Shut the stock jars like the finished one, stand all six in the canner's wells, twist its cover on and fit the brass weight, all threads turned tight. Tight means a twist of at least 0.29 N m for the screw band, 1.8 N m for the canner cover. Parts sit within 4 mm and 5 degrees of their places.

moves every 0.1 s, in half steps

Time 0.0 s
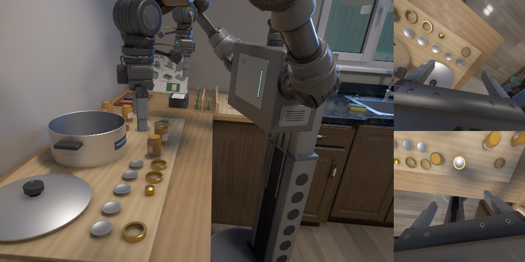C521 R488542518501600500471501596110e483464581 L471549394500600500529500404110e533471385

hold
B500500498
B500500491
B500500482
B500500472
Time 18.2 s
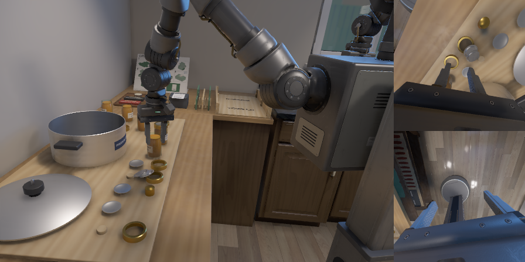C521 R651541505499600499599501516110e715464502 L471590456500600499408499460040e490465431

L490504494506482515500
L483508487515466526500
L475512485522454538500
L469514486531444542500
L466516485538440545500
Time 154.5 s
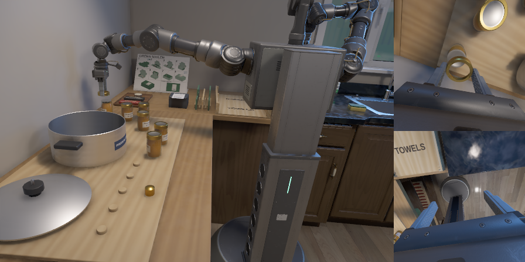C521 R643542622499600500600501504110e705464612 L383587589501600500512500401058e451513574

L492500509501480502500e501520513
Le499506503
hold
hold
L506508494511510503500
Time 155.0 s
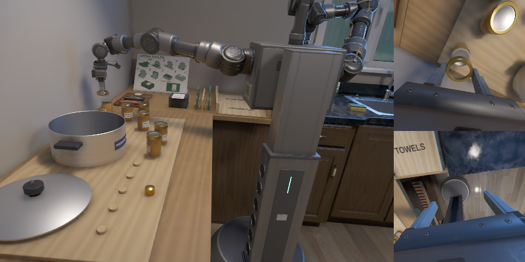C521 R643542622499600500600501504110e705464612 L382587591500600500525500403058e451515576

L516520491519520505500
L520524491524516505500e479496413
L517522493524506505500e482526418
L509520495523500503500
L505520501520500502500
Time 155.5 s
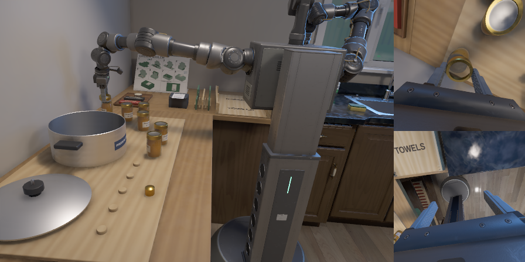C521 R643542622499600500600501504110e705464612 L385593589497598520515520403058e447518556

L504514507514502501500
L503510510
L501502509
L499498510
L499498510498500501500
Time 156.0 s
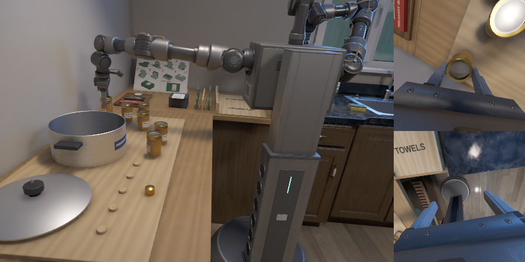C521 R643542622499600500600501504110e705464612 L386595592497597526514526405058e446521553

L498500508496500500500
L497500506490500499500
L499502503483500498500
L499504503477500497500
L501506502477500497500
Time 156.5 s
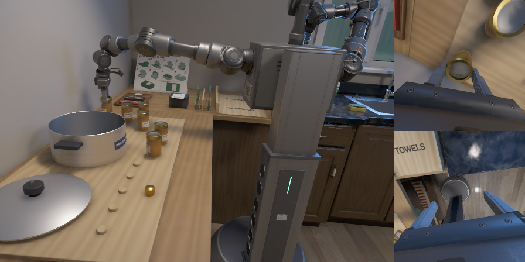C521 R643542622499600500600501504110e705464612 L385596592498599517514517403058e448516563

L500506500477500497500
L499506498480500498500
L499504498486500499500
L502504499
L502502499
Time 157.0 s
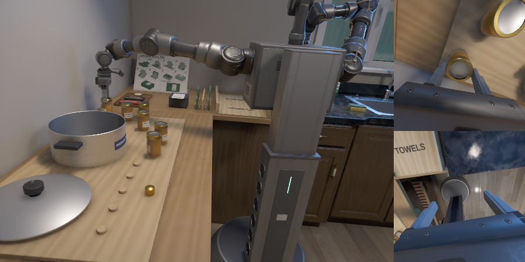C521 R643542622499600500600501504110e705464612 L385597593500600500515500401058e450517574

hold
hold
hold
L499504498499530498500
L499510498499564498500
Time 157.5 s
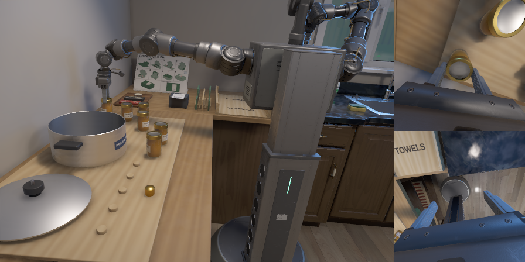C521 R643542622499600500600501504110e705464612 L385597593500600500508500400058e450517574

L498512497500592500500
L498512497500606500500
L498512497500616500500
L498510497500616500500
L498510497500618500500
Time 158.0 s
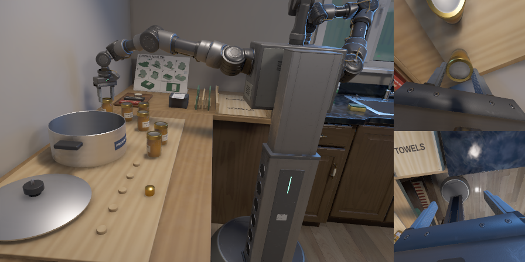C521 R643542622499600500600501504110e705464612 L386598593500600500425500433058e450513573

L498510497500616500500
L498510497500616500500
L498510497500616500500
L496510498500616500500
L496510498500618500500
